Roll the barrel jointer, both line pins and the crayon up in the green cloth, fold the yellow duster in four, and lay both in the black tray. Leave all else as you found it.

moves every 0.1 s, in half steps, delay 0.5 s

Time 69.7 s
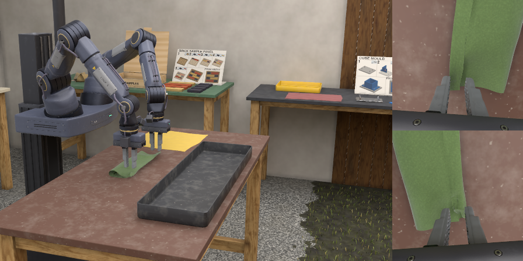C514 R436641676501600500595499468020e385523689 L456642734500600500405500530020e438535793

R498498610500534500500 L530482545500470500500
R498500610500534500503 L532490546500468500503
R498500610502536501500 L533496549500468500500
R499498608502536501503 L532498546500470500504
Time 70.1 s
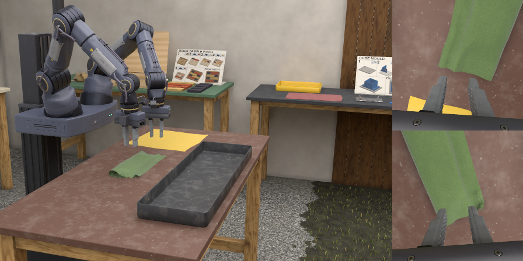C514 R436625688500600500585500448030e381511698 L457629736500600500401500512030e435526797

R499498608500534500500 L532500546500470500500
R498498610500534500504 L532498546500470500503
R498498610500534500500 L531498548500470500500
R498498607500534500503 L531498548500470500504
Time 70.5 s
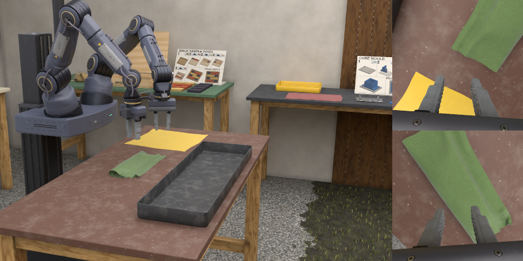C514 R436625711501600499570499428037e385506708 L463625744500600500401500489037e435522803

R498500607502534501500 L532498546500470500500
R498500610502536501503 L534500547500470500500
R499498608500536500500 L532498546500470500500
R498498607501534498500 L532498546501470498500
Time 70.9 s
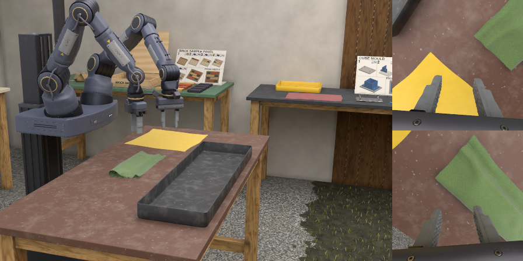C514 R436625734500600499549499413044e391503721 L470625754500600500406500467044e437520808

R499498608501534498500 L530498545501470498500
R499500606502534501500 L530500545500470500503
R499500606502534501500 L532498546500470500500
R499498608500534500500 L534498547500468500500
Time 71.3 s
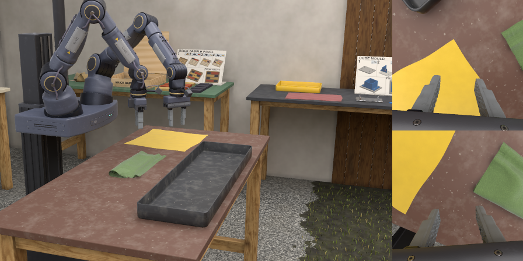C514 R437625757500600499525500403050e396502736 L477625764499600500416499446048e439518813

R499498608501534498500 L530498545500470500500
R497498609503536499500 L530498545500470500500
R498498607502534501500 L530498545500470500500
R498498598500530500500 L529498540500472500500
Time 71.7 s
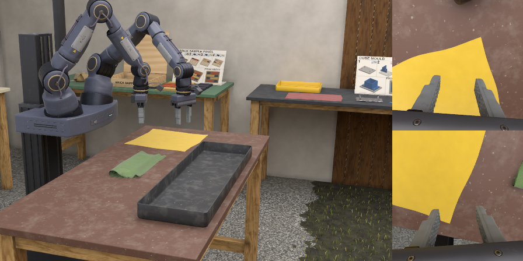C514 R437625779500600499500499400050e399502754 L485625773500600500430500429048e441518817

R497500562501520498500 L520500526501482498500
R498500521
L496498498
L496498498500500500500
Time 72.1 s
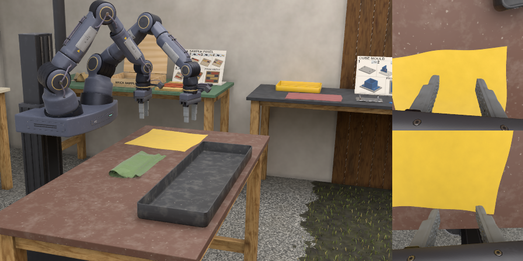C514 R437625803500600499474500403050e398506771 L492625784500600500448500415051e442518822

hold
R498498499500500500500
L497498496
hold
